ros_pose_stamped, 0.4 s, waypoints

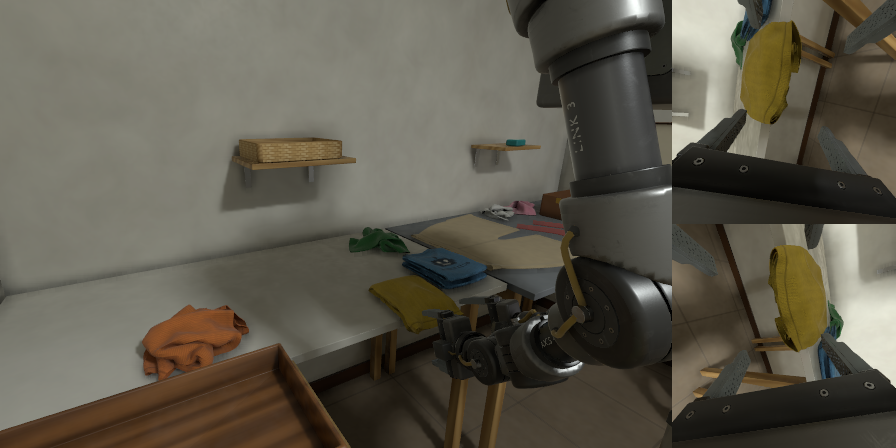R 339 34 761, 88 24 -42, 42 4 91, 100. L 323 149 762, 91 -7 -42, -42 -4 -91, 100. Base. Camera -234 586 1234, 90 -33 -29, -34 -94 0
right_pose: {position: {x: 0.3393, y: 0.0337, z: 0.7614}, orientation: {x: 0.534, y: 0.650, z: 0.440, w: 0.313}}
right_gripper: {position: 0.0996}
left_pose: {position: {x: 0.3234, y: 0.1494, z: 0.7622}, orientation: {x: -0.595, y: 0.595, z: -0.409, w: 0.353}}
left_gripper: {position: 0.0999}
base: {forward: 0.0000, left: 0.0000, turn_left: 0.000}

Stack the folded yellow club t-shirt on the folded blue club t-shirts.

right_pose: {position: {x: 0.4168, y: 0.0421, z: 0.7616}, orientation: {x: 0.536, y: 0.672, z: 0.435, w: 0.266}}
left_pose: {position: {x: 0.3980, y: 0.1560, z: 0.7628}, orientation: {x: -0.625, y: 0.597, z: -0.367, w: 0.344}}
